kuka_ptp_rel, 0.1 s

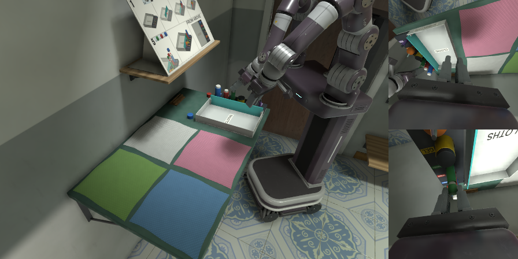R joints -35 -1 49 107 -74 37 139, 402 -110 117, 48 -37 -79, 62 79 1, 21. L joints 12 13 9 110 30 47 -96, 441 188 216, 16 -34 -93, 90 45 -1, 15. Torso joints 662. Base. Camera 794 890 704, -13 -76 -64, -98 18 -1

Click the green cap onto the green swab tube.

R: PTP_REL {A1 0.07, A2 0.05, A3 0.25, A4 -0.14, A5 -0.26, A6 -0.07, A7 0.25}
R: GRIP(13.2)
